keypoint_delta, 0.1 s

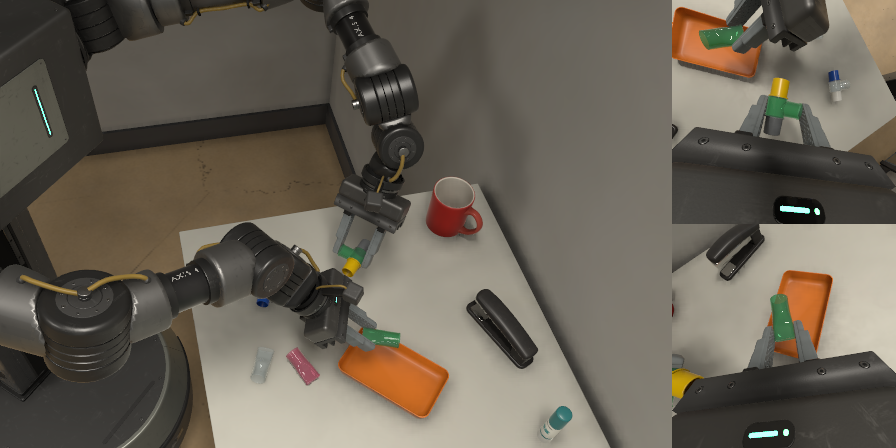R 134 995 530, 70 71 -7, -11 0 -99, 27. L 109 952 660, -25 87 -43, -87 0 49, 44. Camera 1077, 7 80 60, 100 -8 0

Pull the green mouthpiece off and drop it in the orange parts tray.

R502530501497501468501500522 L500500500508499494491499504
